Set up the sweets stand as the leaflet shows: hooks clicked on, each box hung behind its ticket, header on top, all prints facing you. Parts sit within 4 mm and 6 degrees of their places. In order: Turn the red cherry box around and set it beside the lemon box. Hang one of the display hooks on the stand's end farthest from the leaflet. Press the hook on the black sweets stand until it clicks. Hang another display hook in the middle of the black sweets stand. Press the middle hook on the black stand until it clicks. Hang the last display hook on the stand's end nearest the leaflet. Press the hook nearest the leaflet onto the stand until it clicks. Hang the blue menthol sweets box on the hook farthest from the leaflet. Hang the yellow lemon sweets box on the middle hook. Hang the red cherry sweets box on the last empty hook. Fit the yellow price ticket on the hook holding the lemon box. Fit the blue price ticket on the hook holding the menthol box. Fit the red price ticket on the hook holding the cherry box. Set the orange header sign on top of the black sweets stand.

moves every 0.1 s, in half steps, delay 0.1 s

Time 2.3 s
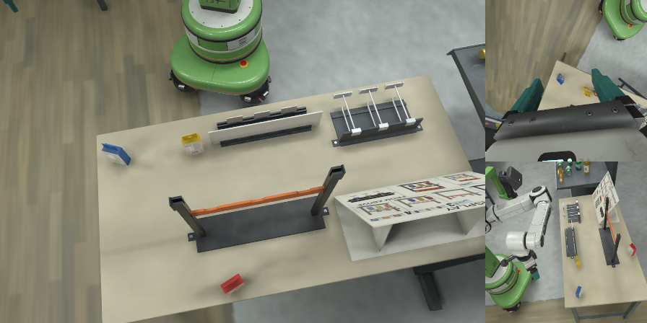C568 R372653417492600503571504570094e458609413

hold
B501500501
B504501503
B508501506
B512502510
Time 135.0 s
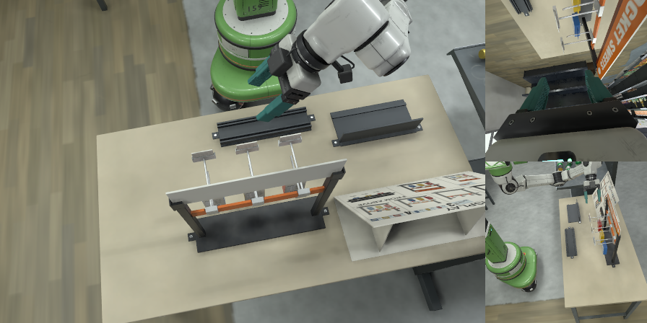C568 R498654346440579489519501402071e565655412

hold
hold
hold
hold
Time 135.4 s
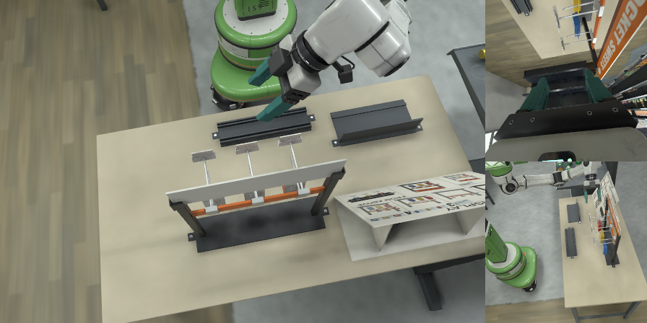C568 R498654346440579489519501402071e565655412

hold
hold
hold
hold
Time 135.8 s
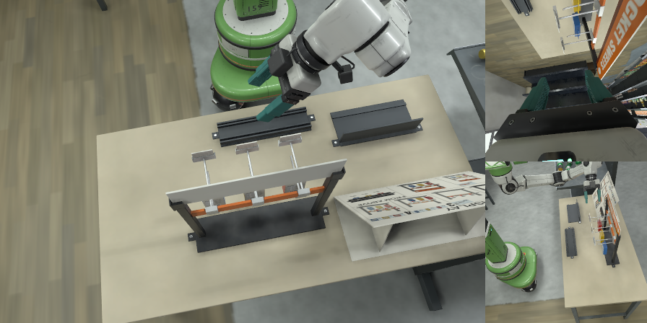C568 R498654346440579489519501402071e565655412

done
